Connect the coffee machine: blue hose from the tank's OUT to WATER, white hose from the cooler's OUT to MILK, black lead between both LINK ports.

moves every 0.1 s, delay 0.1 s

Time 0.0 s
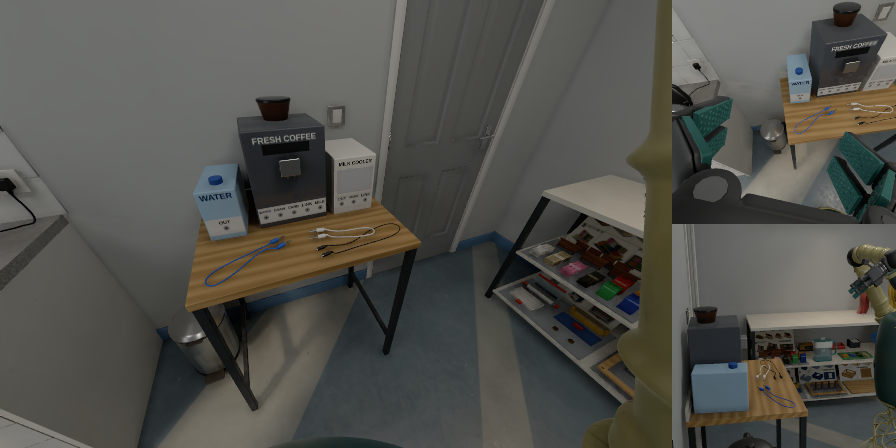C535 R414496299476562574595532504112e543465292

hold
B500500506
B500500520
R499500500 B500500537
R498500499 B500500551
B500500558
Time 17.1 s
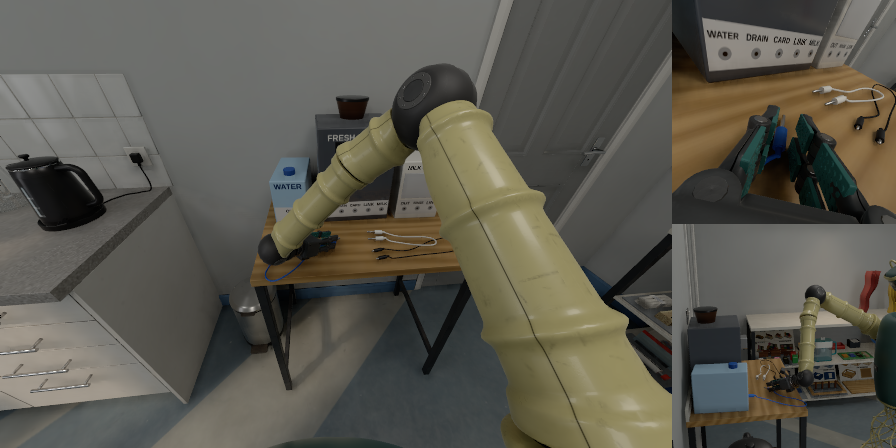C535 R493626405563540567573500431015e534514342

R500498500
R500488501500498500500
R500477503500496500500
R500472505500491500500
R500474508500486500500
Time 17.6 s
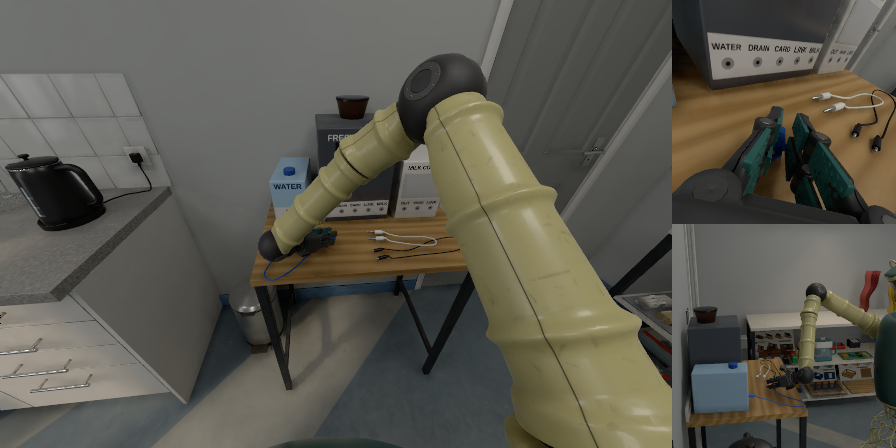C535 R493621406561540568575500434015e536510340

R501485510500484500500
R501495510500483500500
R501501511500483500500
R502501511500483501500
R502501511500483501500e524494497
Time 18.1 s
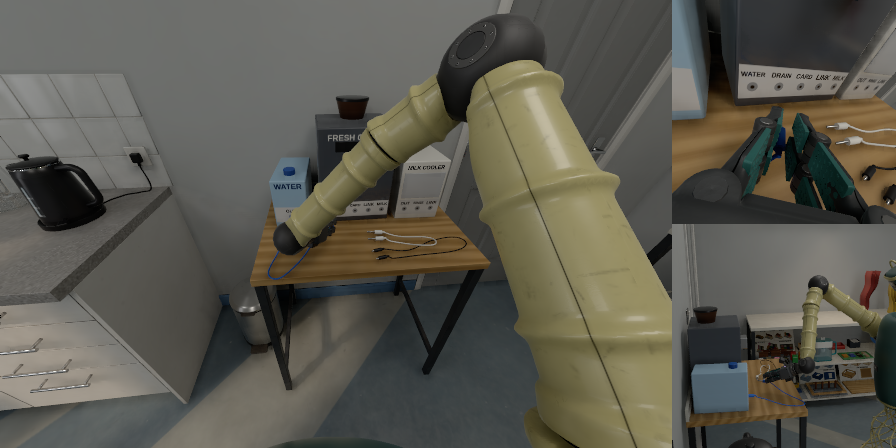C535 R493614411539540583591499458015e547502335

R502501511500483500500
R502501512500482500500
R502502513499483500500
R502502515500484501500
R499502517500485501500
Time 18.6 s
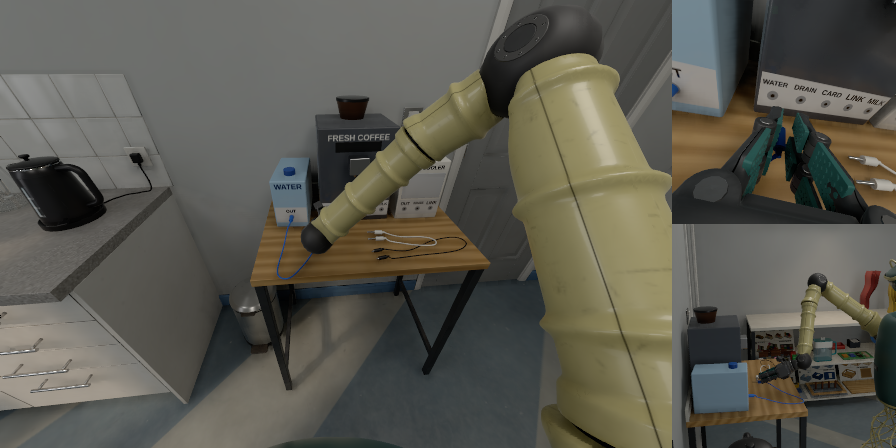C535 R494615418511541591599499488015e561501334

R497502517500488500500
R497503516500492500500e509506502
R498502510500496500500e503503501
hold
hold
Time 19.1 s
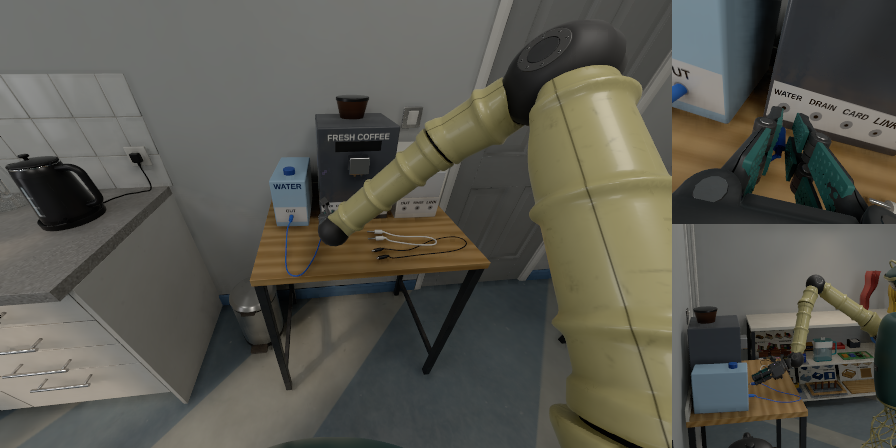C535 R493615426494541591600500507015e569503335

hold
hold
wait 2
R499500502500502500500
R498500504500504500500
R497500505500505500500
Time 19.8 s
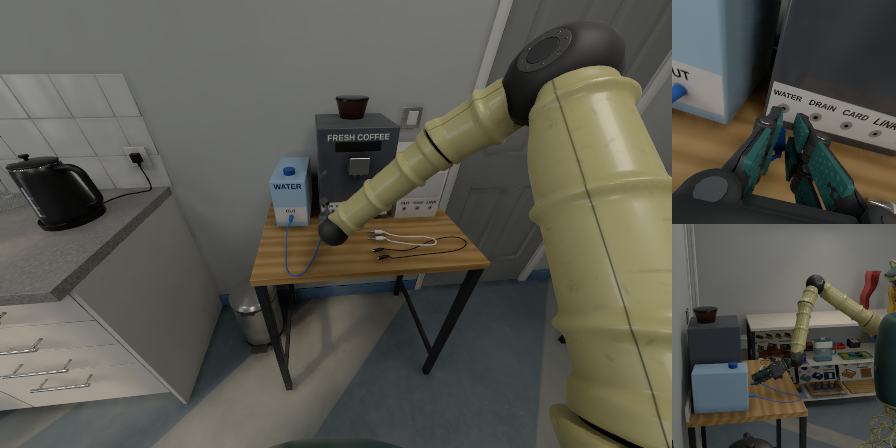C535 R493615426494541591600500506015e569504336

R498499505500506500500
R499500505500505500500
R499500505
R499500505
R500500505
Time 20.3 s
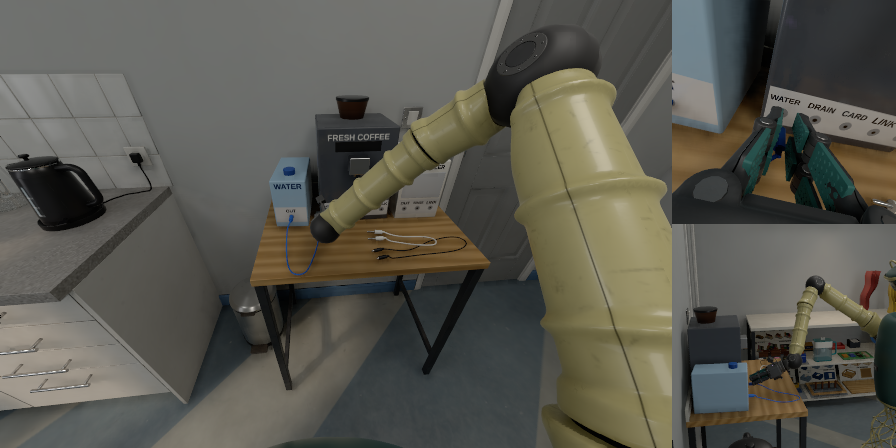C535 R492615429502541591600500498015e564504337

R500500506
R500499506
R500500505
R499500505
R499500506
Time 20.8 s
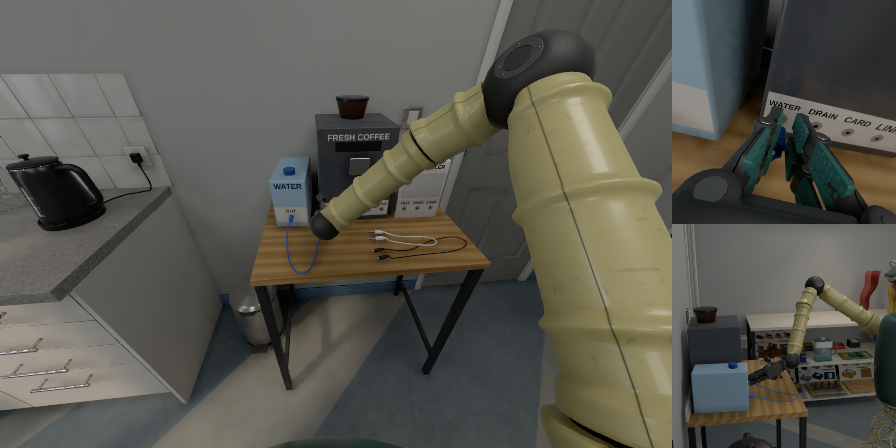C535 R492615432502541591600500498015e564505337

R499500507
R500500508
R500500507
R500499508
R500499510
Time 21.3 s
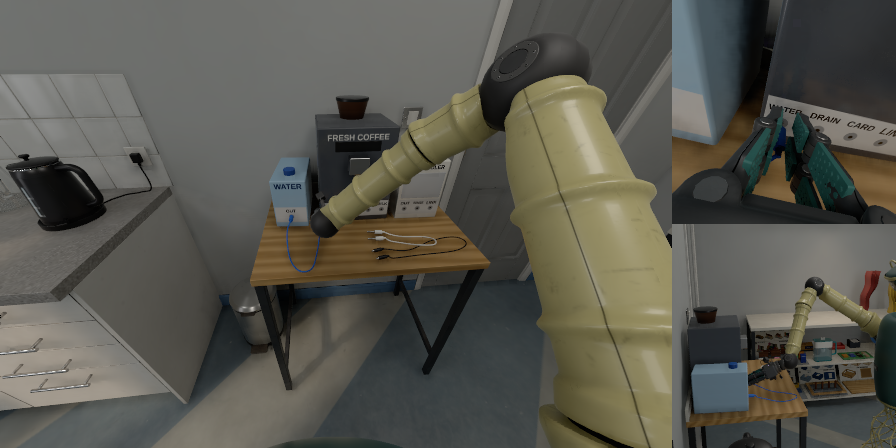C535 R492615435501542591600500498015e563506338

R500499511
R500500513e495503503
R500500512
R500499511
R500500511
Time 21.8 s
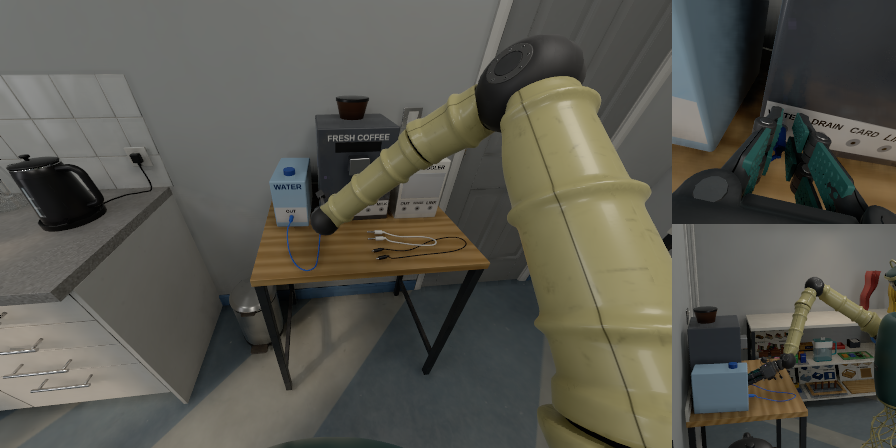C535 R492616438501542591600500499015e562506339

R500500513
R499500515
R500501501501500500500
R500501501502500500500
hold
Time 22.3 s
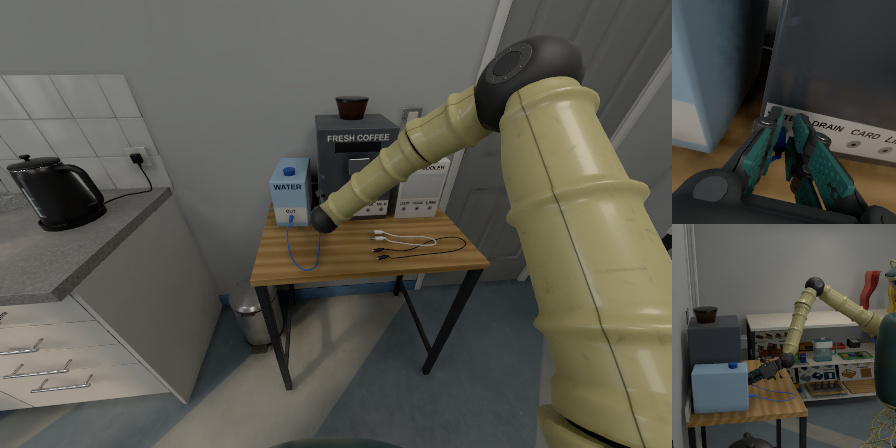C535 R492616438501543590600500499015e562506338

R500500501
hold
hold
R500500500
hold
hold
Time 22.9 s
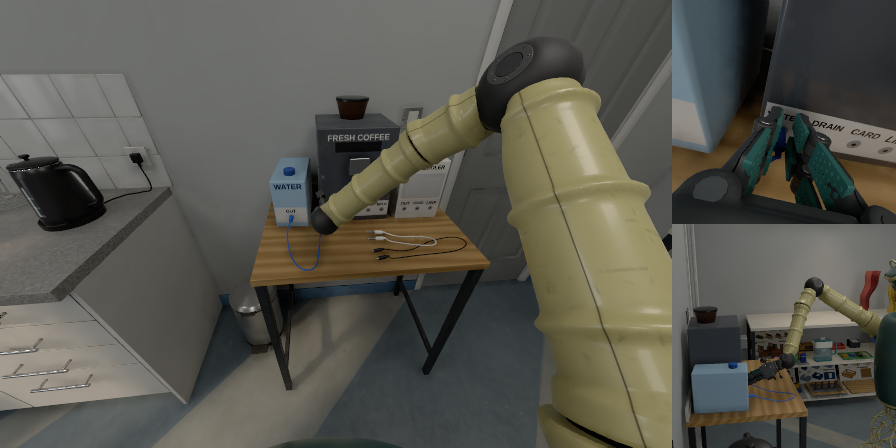C535 R492616438501542591600500499015e563507339

hold
R500500500500500500515
hold
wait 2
R499497498
R500488491500501500500
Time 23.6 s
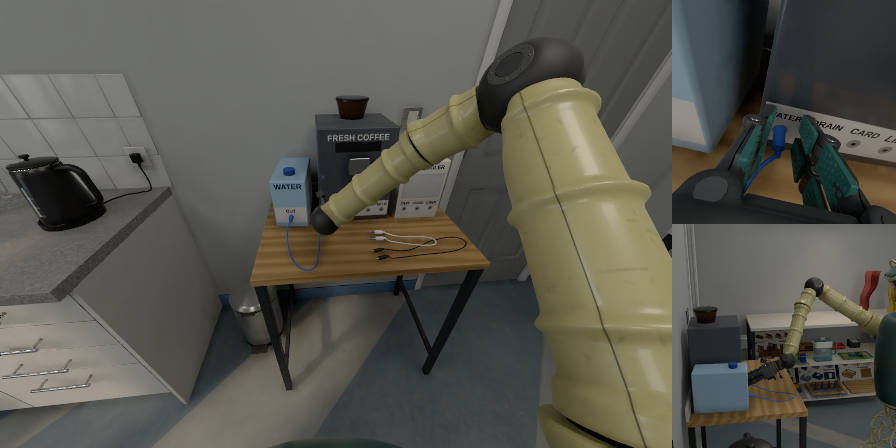C535 R492616438501542591600500499030e563507339

R502478483498500500526
R506475479495495500500
R512478481494490500500
R518487489493486500500
R520496495493483499500e542493484
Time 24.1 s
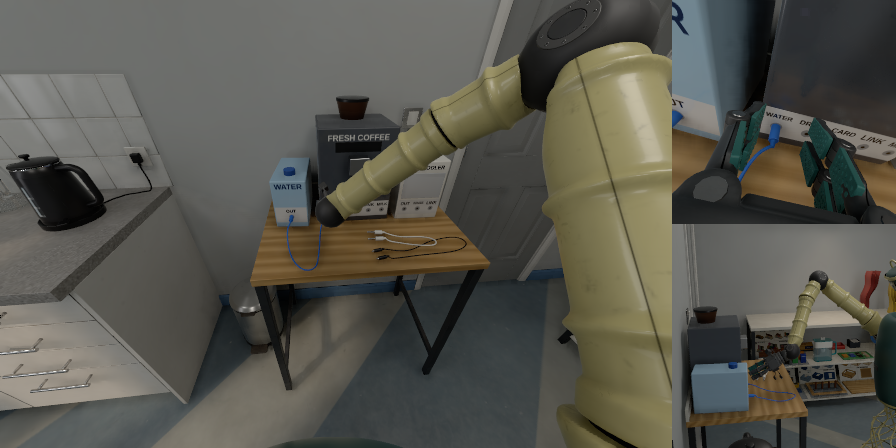C535 R494606429495547588600500506056e572497330

R521499498494482499500e541497485
R521498498494482499500e539498485
R522498498494482498500
R522499498494482498500
R521499498494482498500
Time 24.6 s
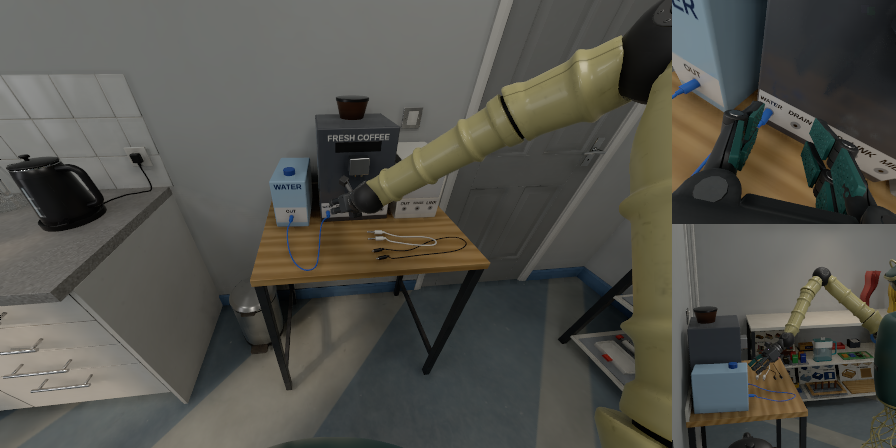C535 R506604428469557576593500538056e592495322

R522498498495483497500
R522499498496482497500
R522500498496482497500
R523503498497482497500
R522504498498482498500
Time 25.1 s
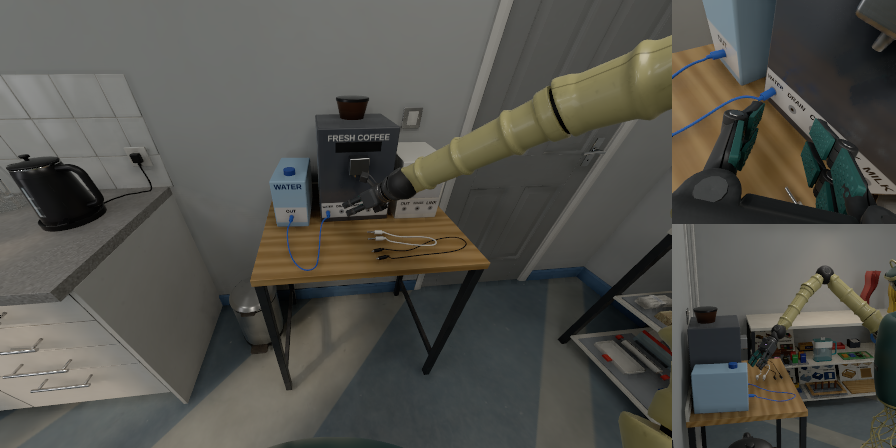C535 R518603426450565557575500566056e603494315

R523507498498482499500
R523508498499482500500
R522509498500481501500
R522510498500482501500
R523511498500482501500
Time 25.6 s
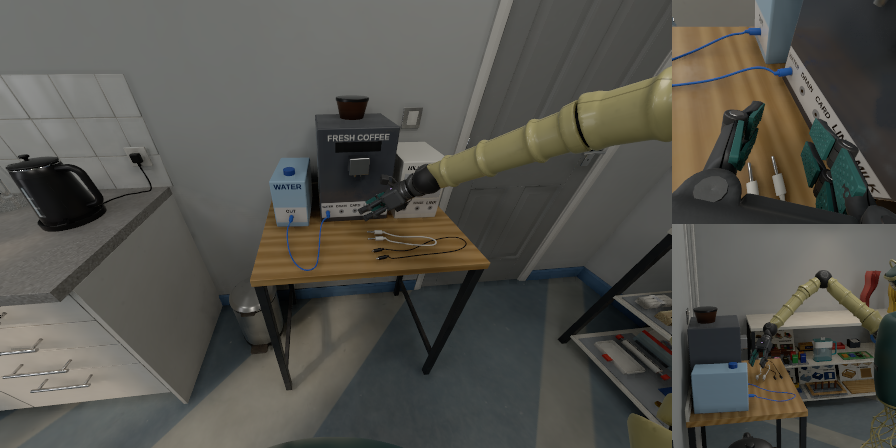C535 R530607425434567535547500588056e616503316

R522511498501481501500e521530507
R522511498501482502500
R521511498500483502500
R516508499500486501500
R510505499500491500500
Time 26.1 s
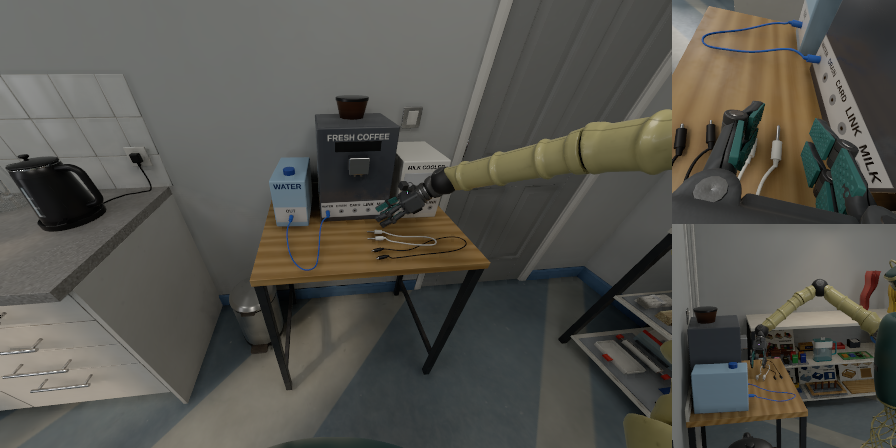C535 R543613423425565512515500599056e626517319

R504502499500496500500
hold
hold
hold
hold
hold
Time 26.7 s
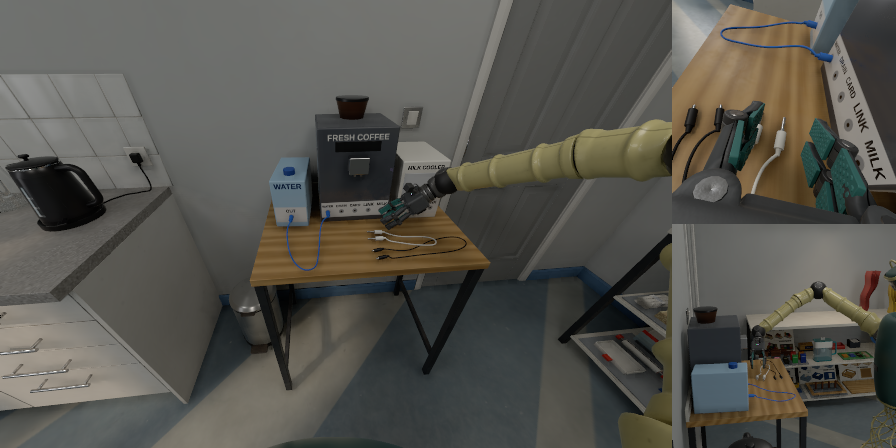C535 R546615423424564505507500600056e626520321

R499499500
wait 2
R499500500500500501472
R499503501500500504500
R498507502500500508500
R497510503501499512500
R498512503501500515500
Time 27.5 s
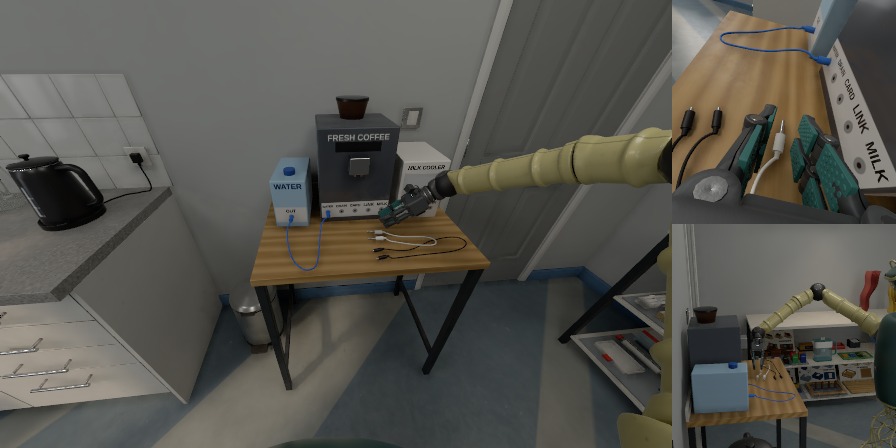C535 R545616424420560505506500600028e629525321

R498514503501500514500
R498515502501500511500
R498515501500500507500
R499514500
R499508499
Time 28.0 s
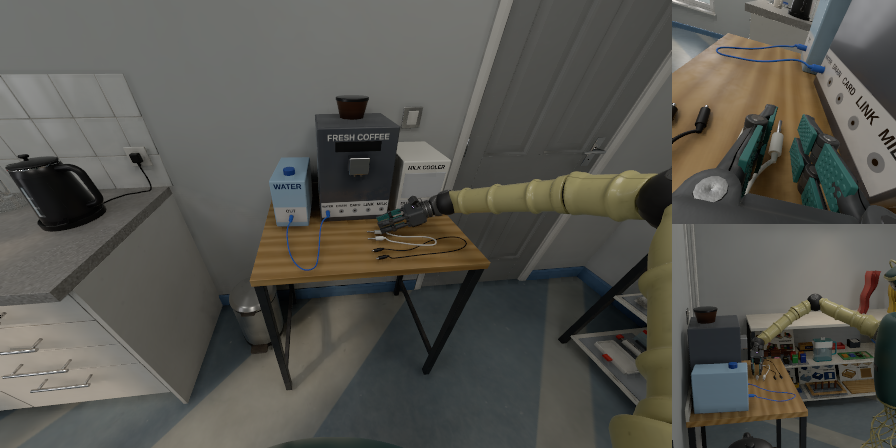C535 R544624425409541505506500600028e636543324

R499502500
hold
hold
R500500499500500500472
hold
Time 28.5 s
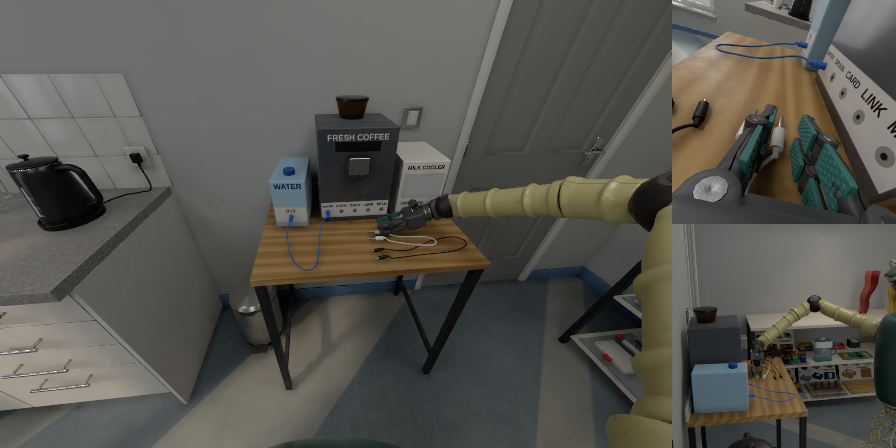C535 R544626425409541505506500600028e636544324

hold
hold
R500497500500501500500
R502486500500504500500
R506475499500508500500
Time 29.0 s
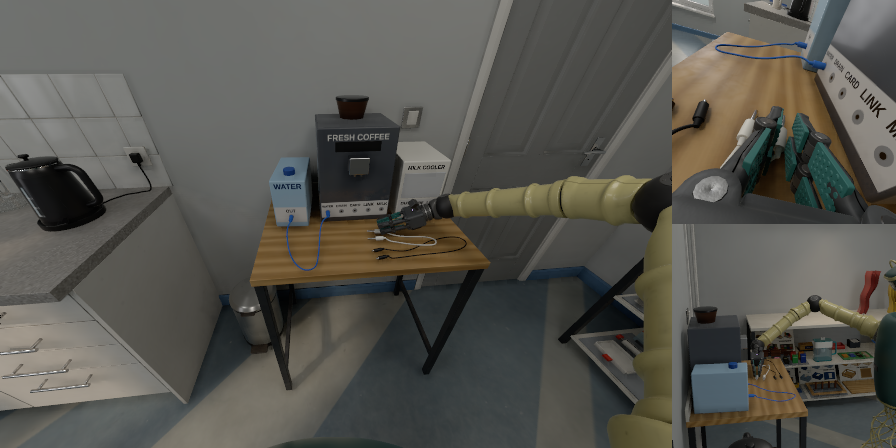C535 R544625425409541506507500600015e636544324

R510471497500512500500
R512475497500516500500e523486470
R513486498500518500500
R512495498500518500500
R510499498500518500500
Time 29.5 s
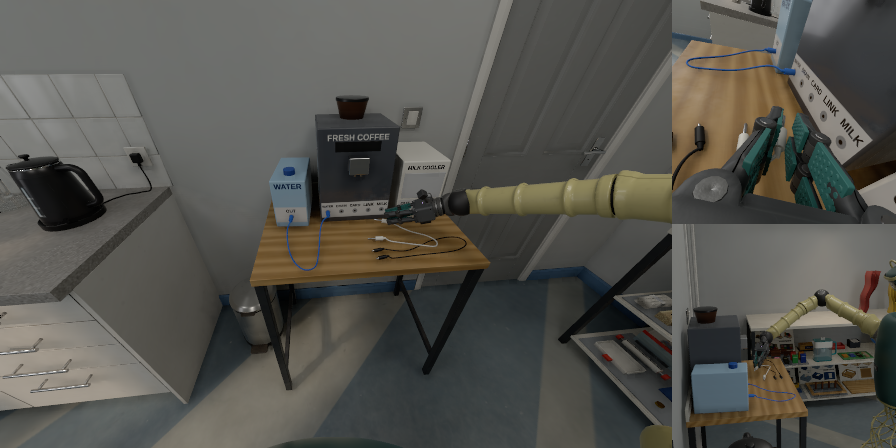C535 R550614424414540531534500594015e646536311

R509500498500518499500
R509500498500518500500
R509501499500518500500
R508500499501518500500
R507499499501518500500
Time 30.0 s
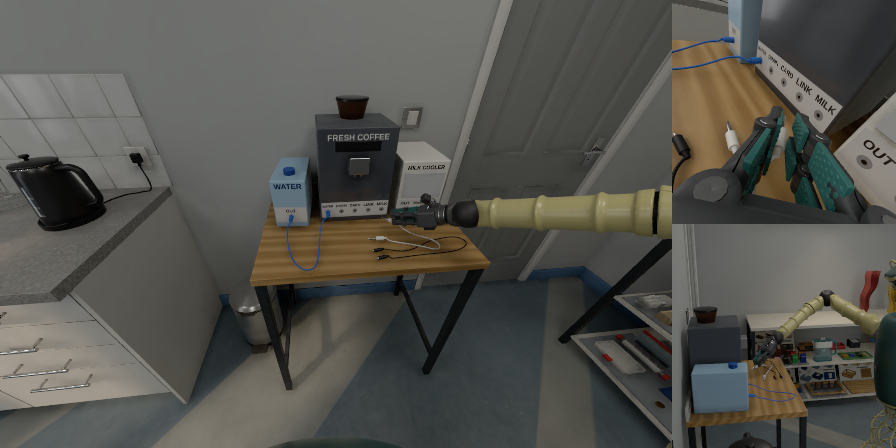C535 R556614424430541558564500577015e655538300

R507500499500518500500
R507501501500518500500
R506501501500518500500
R507500501500518500500e507521498
R506499502500518500500
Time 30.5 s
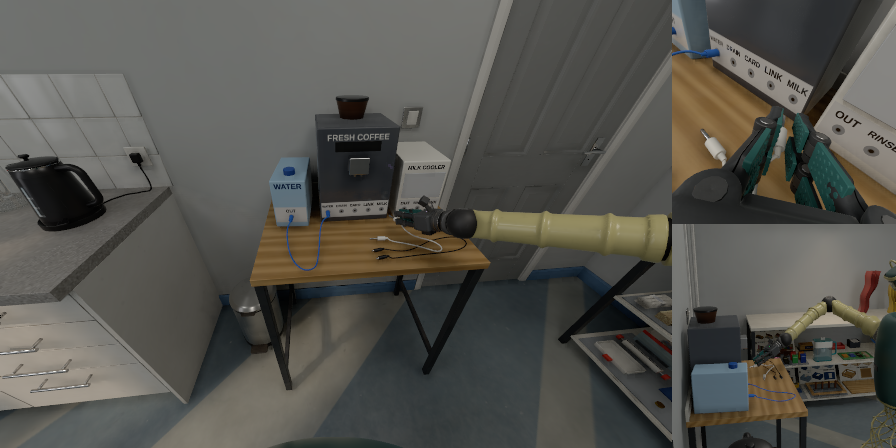C535 R560615424454541579586500550015e663550294

R505500503500518500500
R506501505500518500500
R508501507501517499500
R510501509501516499500
R512501511500513500500
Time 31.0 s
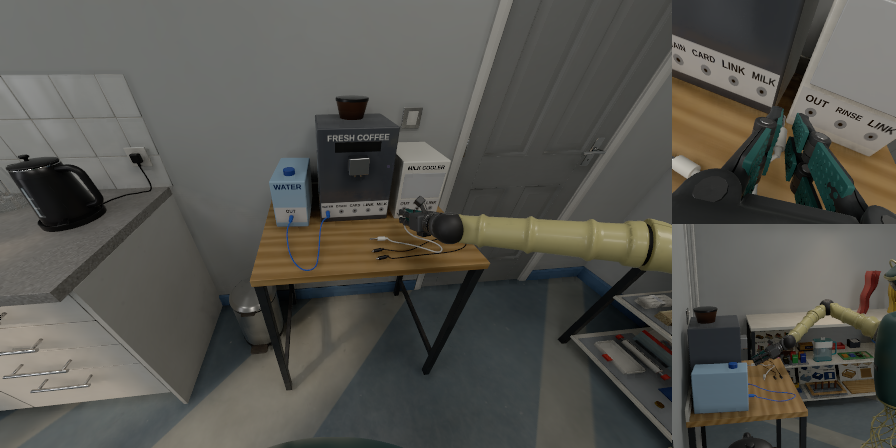C535 R565615426482541590598500519015e662556298

R513502512500510500500
R512501512500508500500
R507500508500505500500
hold
hold
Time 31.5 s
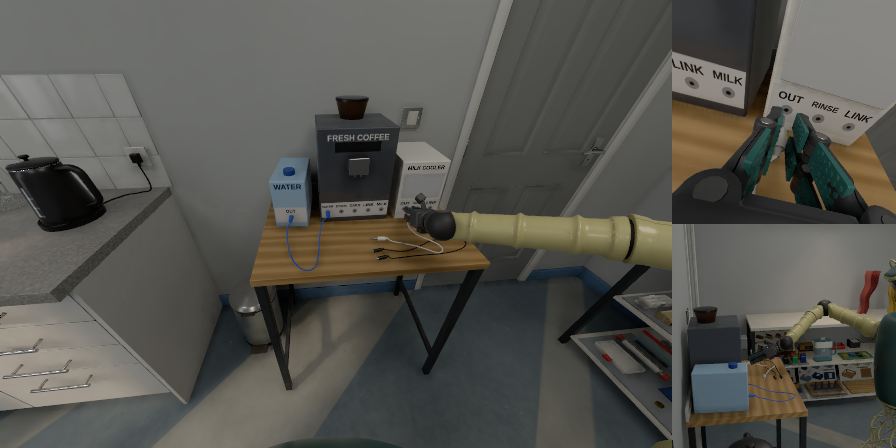C535 R571616431496541591600500504015e659556302

hold
R500500502
R500500504
R500500505
R501500506
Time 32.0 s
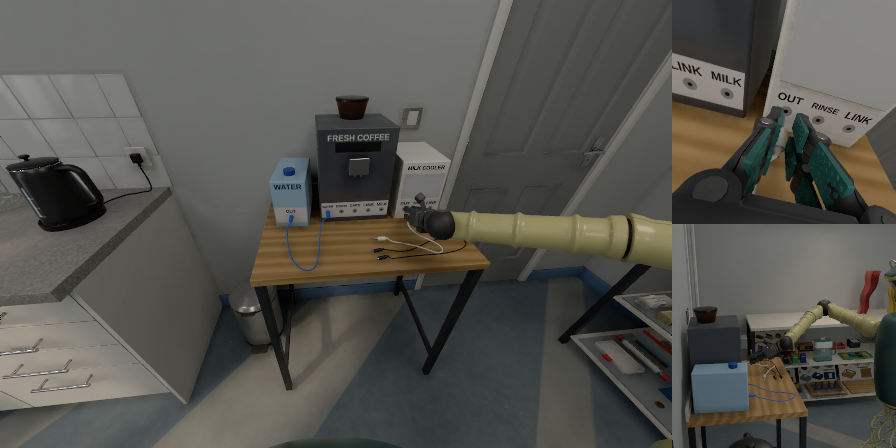C535 R571616433496541591600500505015e659556303

R501501506
R500500505
R499500505
R499499505
R499499505
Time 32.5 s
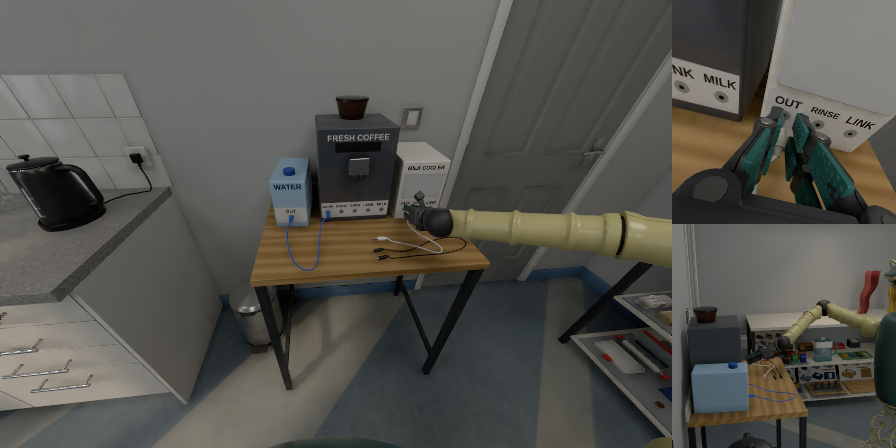C535 R571616436496541591600500505015e657556305

R499500505
R499500506
R499500506
R499499506
R499499507
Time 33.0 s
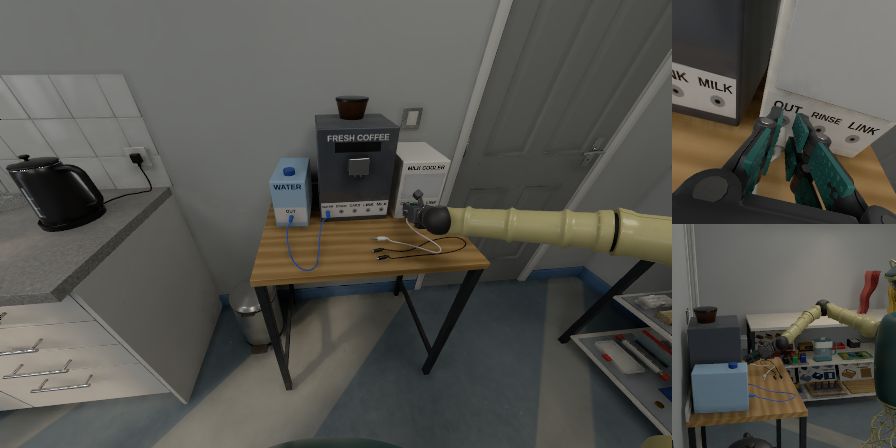C535 R571616439496541591600500505015e656556307

R499500508
R500500507
R500500508
R499500510
R499500511
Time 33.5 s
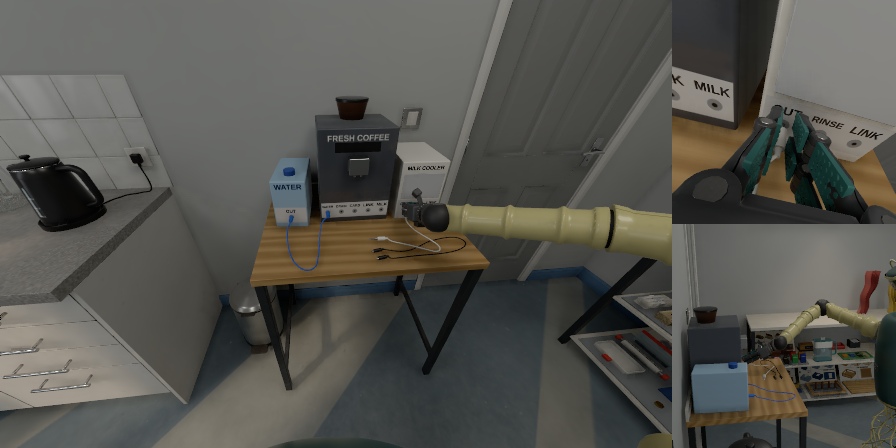C535 R571616441496542591600500505015e655555308

R500500513
R500501511
R499500509
R499500511
R499500513
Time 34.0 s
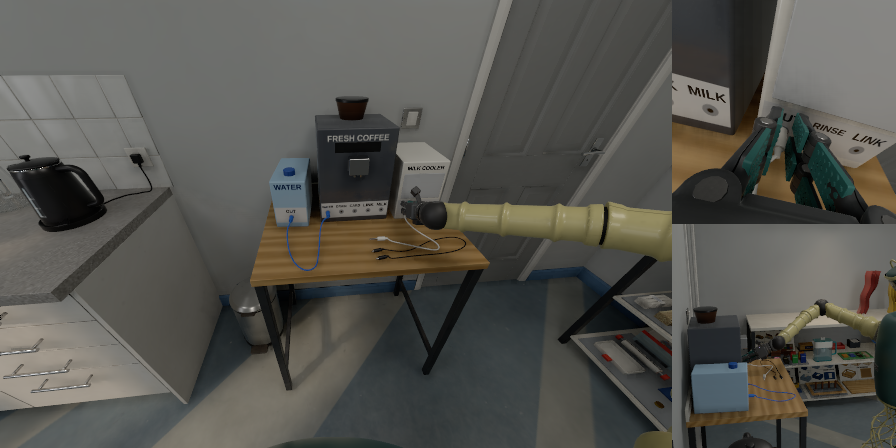C535 R571616444496542590600500505015e653555310

R499501501500500500500
R500501501502500500500
hold
hold
hold
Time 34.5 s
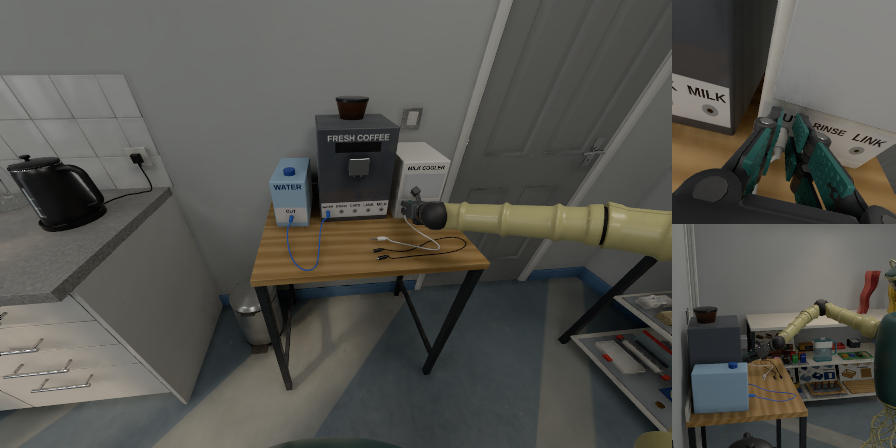C535 R571616443496542591600500505015e653554310

hold
R500500500500500500500
hold
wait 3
R499500500500500500515
hold
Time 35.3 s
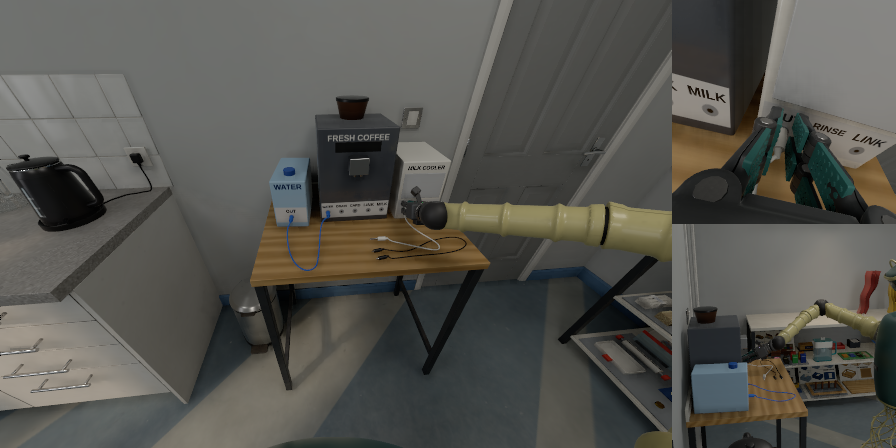C535 R571616443496542591600500505015e653554309

hold
hold
R500494495
R501484486
R500476479498497500526
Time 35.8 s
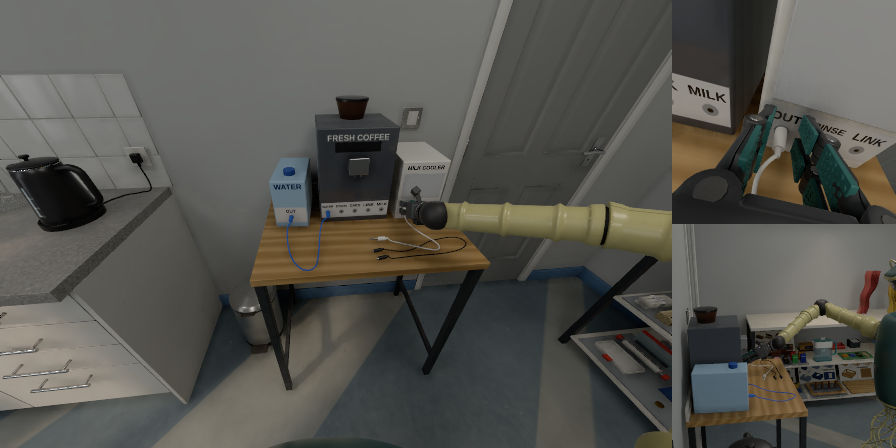C535 R571616442496542591600500505030e654554309

R497475477495493499500
R493481481493488499500
R490490487493484499500
R490497492494483498500
R490498493494482498500
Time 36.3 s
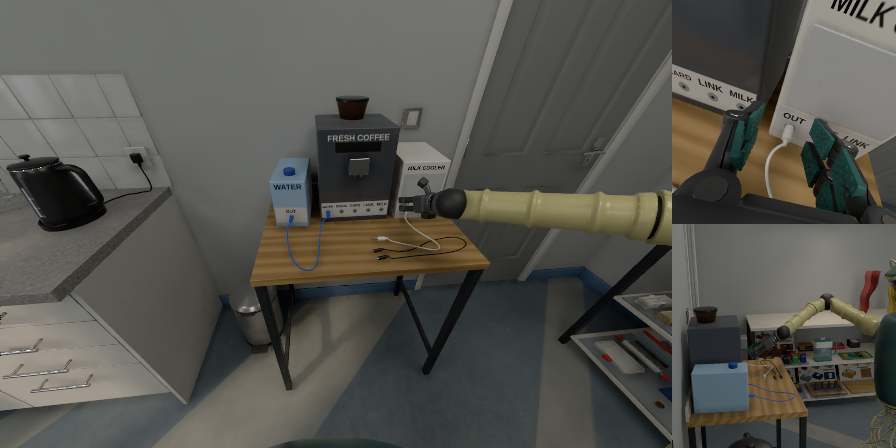C535 R568606432482550585598500521056e658544299

R490498493494484498500
R492497494496487498500e486465498
R493498495496489498500e482464500
R494499496496490499500e477460502
R495498497497491499500e484473502
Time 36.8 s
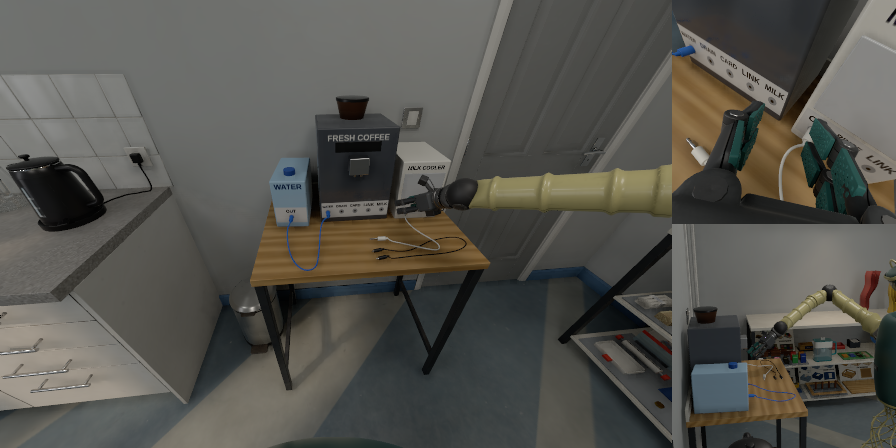C535 R564605429462558572588500547056e652527297

R495498497498492498500
R496499496498492498500
R497500496498492498500
R494499495498490498500
R490499493497485497500
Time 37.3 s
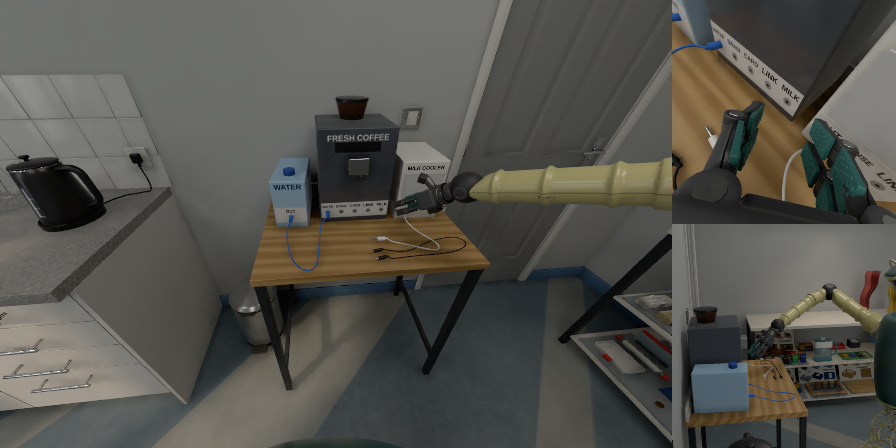C535 R561605427453562562580500561056e653529297

R490501492497482497500
R491503492498482498500
R490505492499481499500
R489506492500481500500
R489509492500481500500
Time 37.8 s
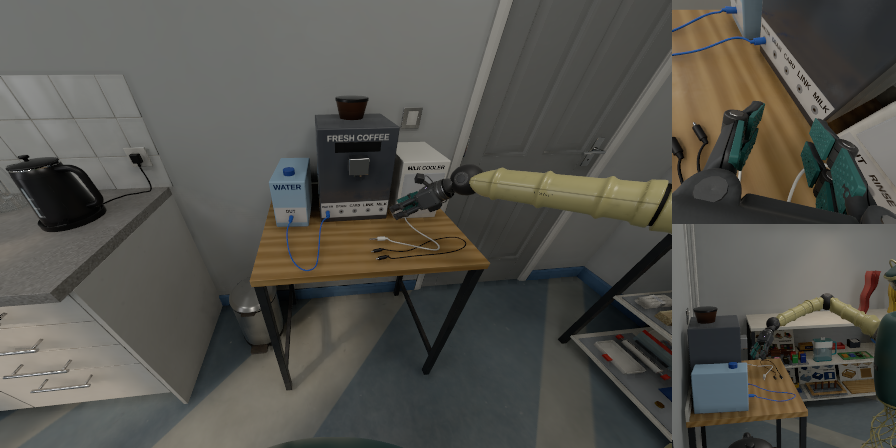C535 R556606423439567542556500583056e658547300

R490511492500482501500
R490511492500482501500
R490511491500481501500
R489511491500481502500
R489511492500482502500
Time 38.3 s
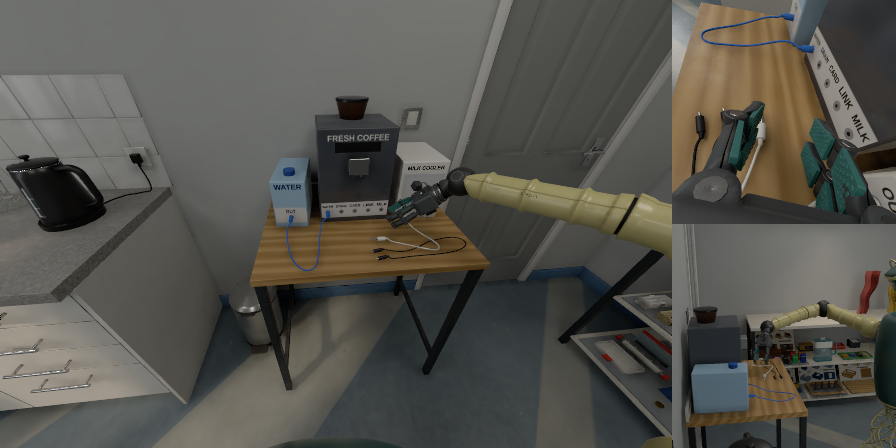C535 R551611418427566518524500597056e656558307

R491509493500485501500
R494507495500489501500
R496503497500493501500
R498501498500497500500
hold
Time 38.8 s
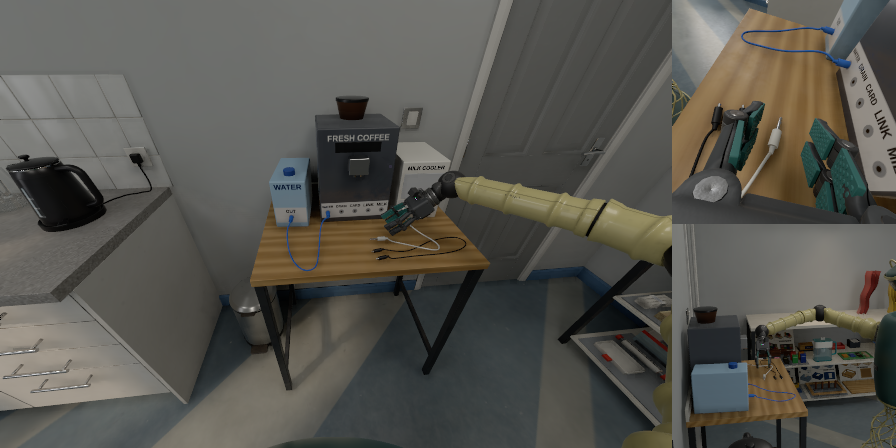C535 R547616415423564499499500600056e653564313

hold
R499501500500501501472
R498506500500502504500
R496511499500503508500
R495516498500504511500
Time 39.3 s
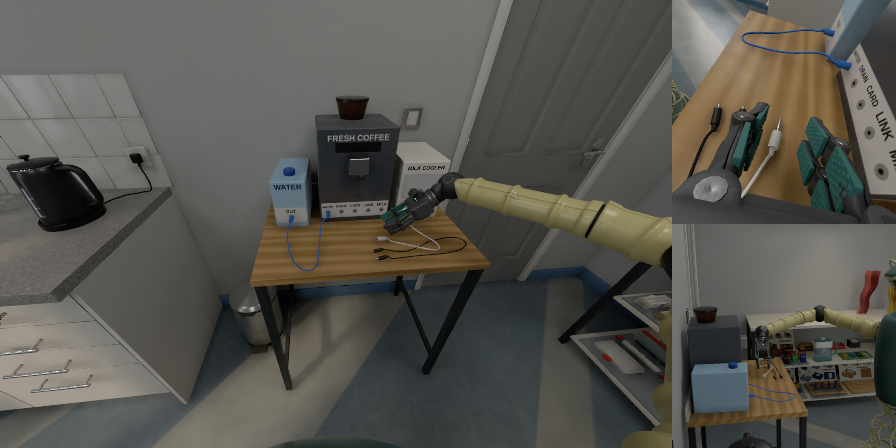C535 R547617415422562500500500600035e653566312

R495518498500505511500
R497519499500503507500
R499515500500501503500e503520497
R499509500e502515498
R499504499
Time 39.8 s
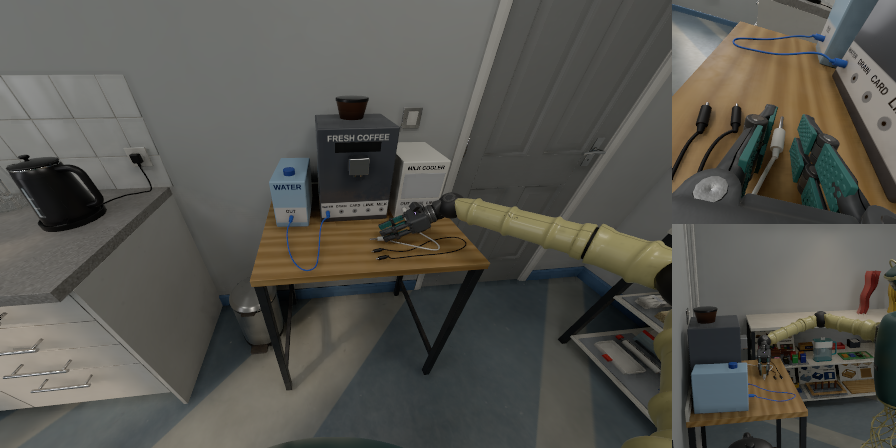C535 R545626414414550505505500600028e656577310

hold
hold
R500499500500500500472
hold
hold
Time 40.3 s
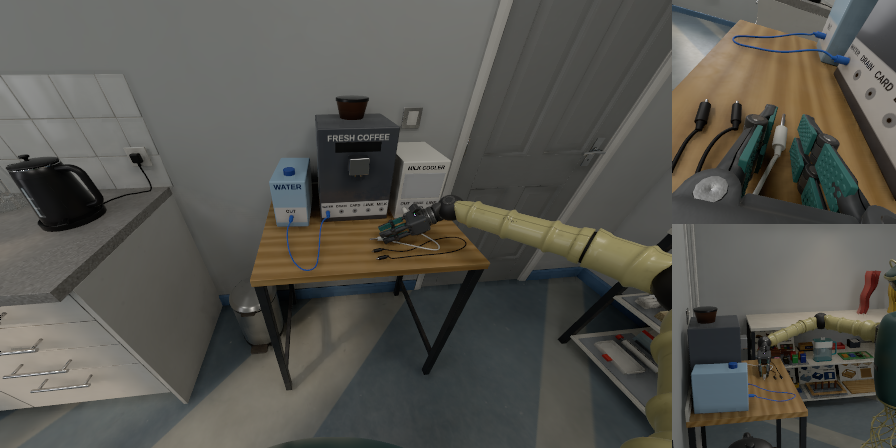C535 R545627414413550505506501600026e656579310

hold
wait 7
R499499500
hold
R500494500500502500500
R501483501501505500500
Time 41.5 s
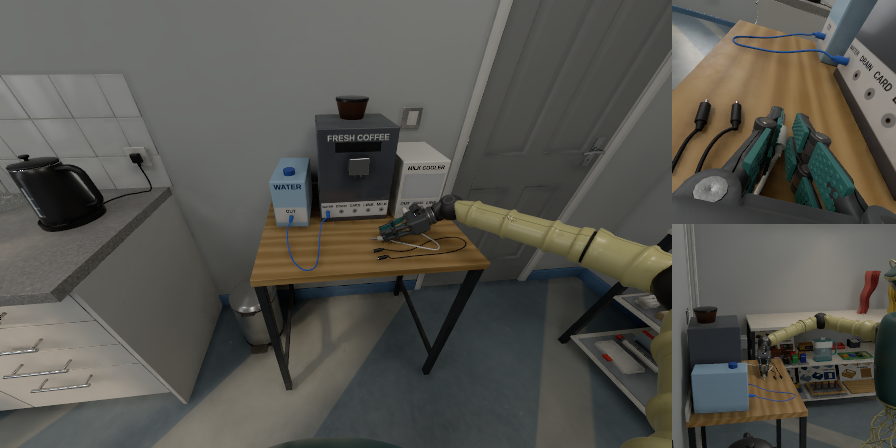C535 R545626414413550505506501600015e656579310

R502473502501508500500
R503470502500513501500
R503476503500517501500
R503488503501517501500
R503497503501517502500
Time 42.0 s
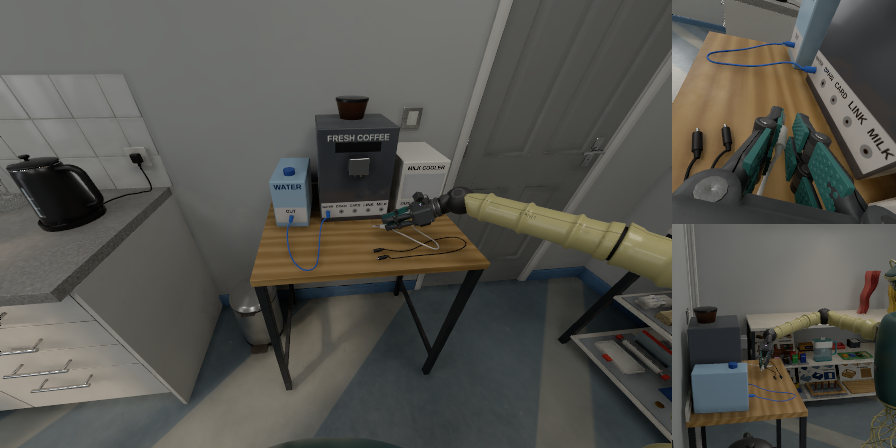C535 R546614416416549525528500596015e661572303

R502502503501518502500e512533484
R502501503501518501500
R503501505501520502500
R501498504501518502500e506510492
R498500502501515501500e503512496
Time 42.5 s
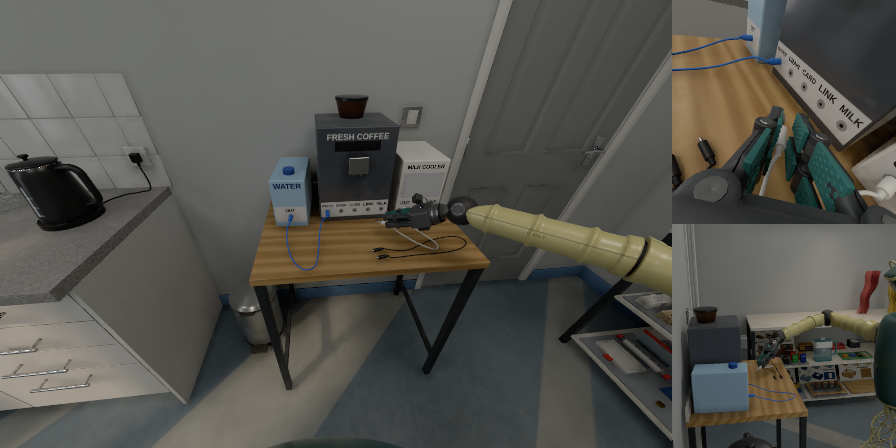C535 R548614418428546551558500581015e665575296

R499503503501515501500
R499501503501513501500
R498500503500512500500e498494503
R498500504500513500500
R498501505501515501500
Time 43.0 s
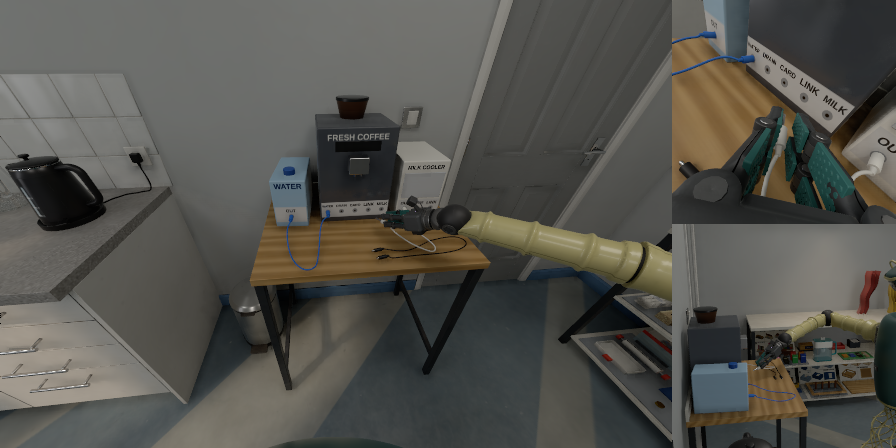C535 R548614420443545569577500564015e666575296

R498501506502517501500
R497501507502518501500
R497501508502518501500
R497501509501518500500
R498502510501519500500
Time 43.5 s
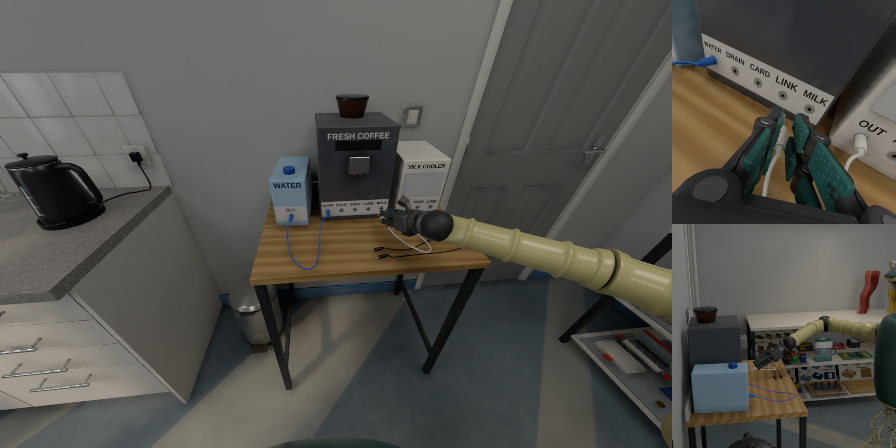C535 R546615423466542584593500537015e662584301

R500502512501517500500
R502502513501514500500
R504502513500511500500
R504502512500509500500
R503502508
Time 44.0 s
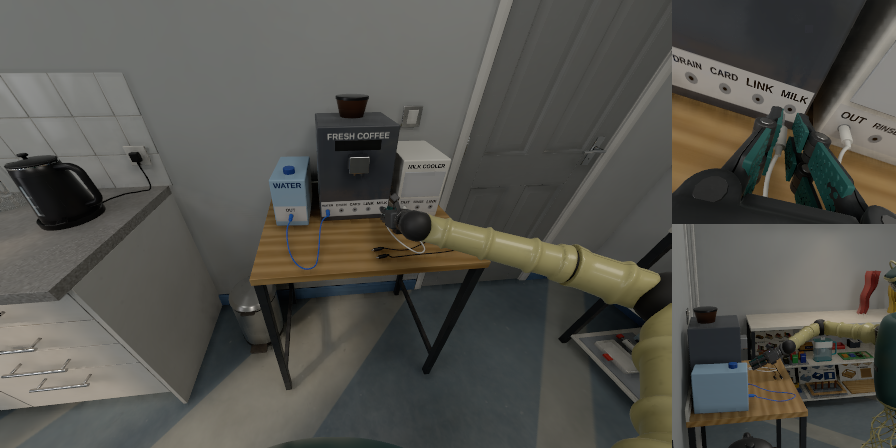C535 R547615430489541591599500512015e655589311

R501501503500502500500
hold
hold
hold
hold
R500500501
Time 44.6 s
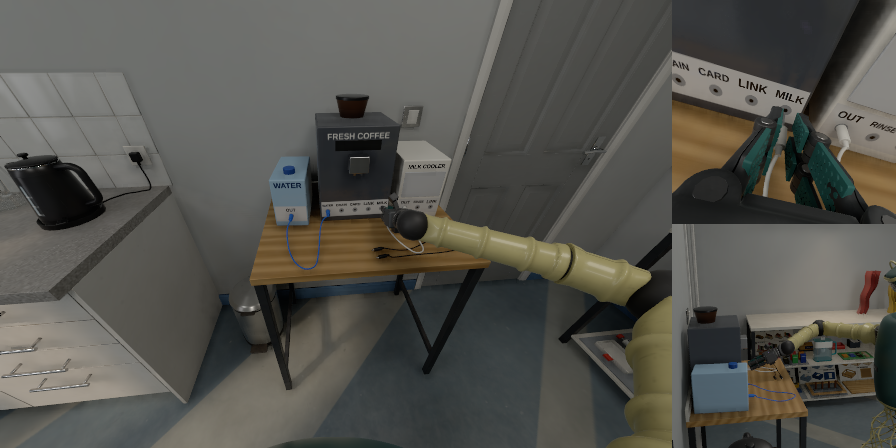C535 R548616431492541591600500508015e653589313

R499500503500502500500
R498501504500503500500
R498501505500503500500
R499501505
R500500506
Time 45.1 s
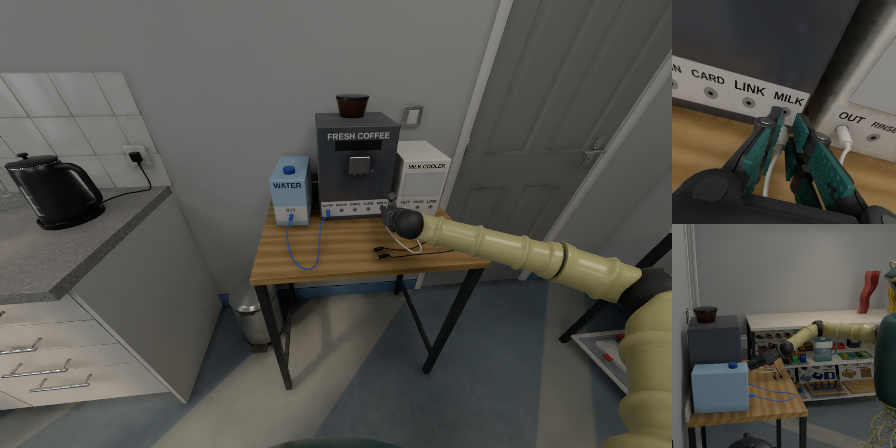C535 R548616433495541591600501505015e651590315

R500500506
R499499505
R499500505
R499500506
R499500506
